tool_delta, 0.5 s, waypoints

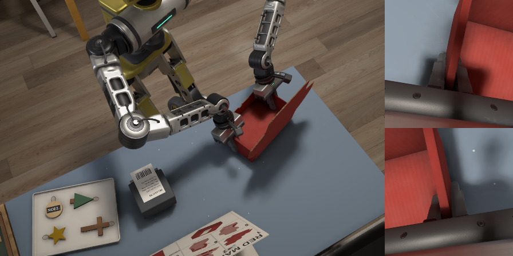R 113 1214 569, 34 89 -31, -67 0 -74, 9. L 265 1210 740, 34 89 -31, -67 0 -75, 12. Base. Camera 1235, -3 88 47, 100 4 0

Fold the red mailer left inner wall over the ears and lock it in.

R496500510500501500496 L496497515501500500496 B500500500
